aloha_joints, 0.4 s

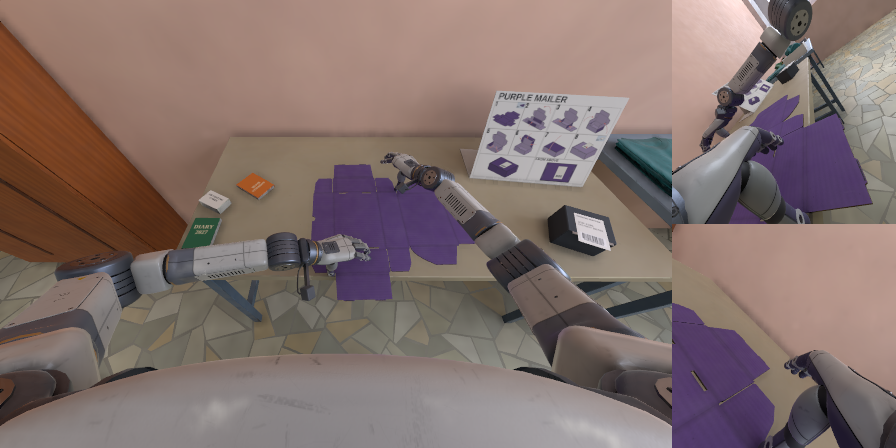R joints 46 27 -45 55 76 -20 -31, 771 -206 821, 43 20 -88, 80 38 48, 96, tips 14 -12 122, 21 106 124, 4 106 125, -13 107 122, -28 104 102. L joints 47 39 -85 114 39 -29 14, 403 -38 810, 11 -29 -95, -32 90 -31, 96, tips 15 8 123, 21 -106 124, 4 -106 125, -13 -107 122, -28 -104 102. Torso joints 701. Base. Head 0 54. Camera 122 0 1402, 58 0 -81, 0 -100 0
[0.816, 0.673, -1.486, 1.996, 0.672, -0.514, 0.236, 1.00, 0.015, 0.008, 0.123, 0.021, -0.106, 0.124, 0.004, -0.106, 0.125, -0.013, -0.107, 0.122, -0.028, -0.104, 0.102, 0.802, 0.471, -0.790, 0.959, 1.327, -0.350, -0.545, 1.00, 0.014, -0.012, 0.122, 0.021, 0.106, 0.124, 0.004, 0.106, 0.125, -0.013, 0.107, 0.122, -0.028, 0.104, 0.102, 0.701, 0.000, 0.000, 0.000, 0.000, 0.948]

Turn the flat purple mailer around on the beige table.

[0.797, 0.710, -1.551, 2.074, 0.645, -0.486, 0.209, 1.00, 0.015, 0.011, 0.123, 0.021, -0.106, 0.124, 0.004, -0.106, 0.125, -0.013, -0.107, 0.122, -0.028, -0.105, 0.102, 0.773, 0.368, -0.770, 1.018, 0.920, -0.358, -0.197, 1.00, 0.018, -0.008, 0.124, 0.021, 0.106, 0.124, 0.004, 0.106, 0.125, -0.013, 0.107, 0.122, -0.028, 0.104, 0.102, 0.701, 0.000, 0.000, 0.000, -0.003, 0.947]
